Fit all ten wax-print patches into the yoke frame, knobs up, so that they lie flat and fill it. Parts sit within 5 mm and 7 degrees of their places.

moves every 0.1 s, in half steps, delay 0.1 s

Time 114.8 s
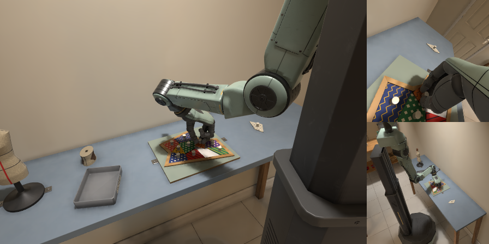C530 R513627437500600500596500529006t519539649i531564650m508564650r487548579e548549370

Rr500500498
hold
Rt500502500r500500498
hold
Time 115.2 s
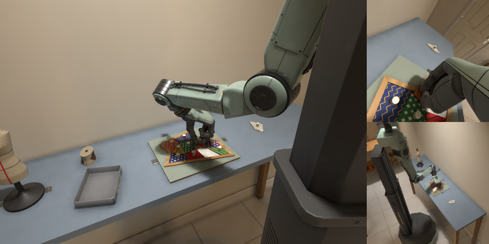C530 R513626437500600500596500529005t520541648i531566650m508565650r487548578e548549370

hold
R500486502498494500500
R500472504498486500500
R499468508500466500500t500502500i499498500r500500499
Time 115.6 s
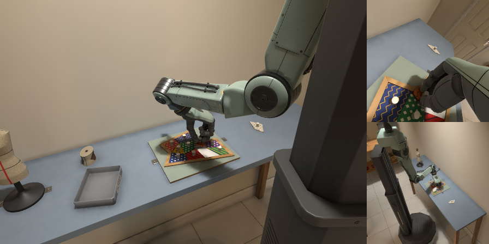C530 R513623438500600500594500534005t520541649i531566650m508565650r487548577e550549369

R499472512500444500500
R499478512500434500500
R497484512502430502500t500503499
R493488511502430502500
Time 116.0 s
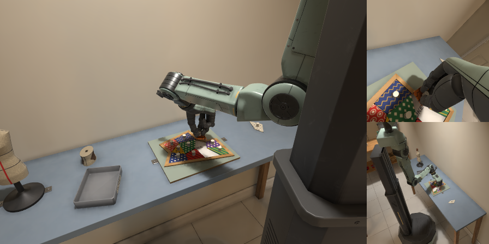C530 R512618440500600499568500573005t519541649i530566650m508565650r487548576e560551360

R491490511502430500500
R491494511502430500500
R489496511502430502500
R491496511500436502500
